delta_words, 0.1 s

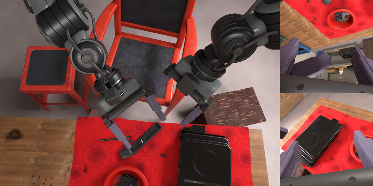R 11 493 71, 54 54 -65, -79 5 -62, 94. L 79 492 129, -43 82 -38, 67 0 -75, 94. Base. Camera 871, 1 95 31, 100 -1 0

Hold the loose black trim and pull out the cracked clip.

R left 2 up 2 tipnear 2 ccw 3 tipleft 3 L right 0
